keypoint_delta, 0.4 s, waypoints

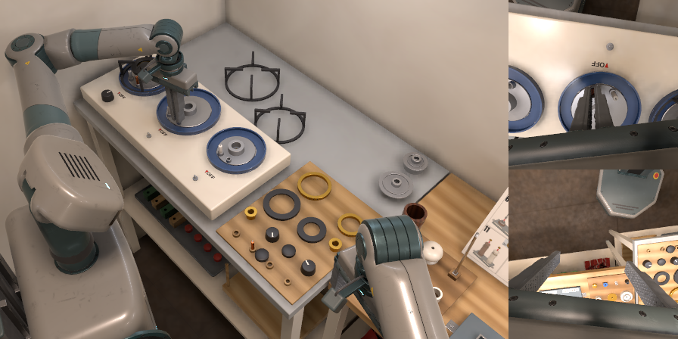R 174 861 378, 0 100 0, -44 0 90, 128. L -212 1045 1073, 0 100 0, -85 0 53, 6. Base. Camera 1135, 0 77 64, 100 0 0

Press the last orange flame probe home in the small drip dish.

R500500499500501500500500500 L501498499489500506509500494 B500500500
